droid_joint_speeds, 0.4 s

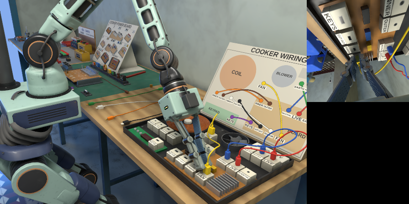R joints 23 40 -43 118 -3 -1 44, 243 -534 861, -5 -63 -78, 100 -3 -4, 11. Torso joints 303. Base. Camera -195 -942 1257, 53 76 -38, 82 -58 0

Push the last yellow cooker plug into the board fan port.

[0.01, 0.00, 0.01, 0.00, 0.00, 0.00, 0.00, 0.83, 0.001, 0.000, 0.000, 0.000]
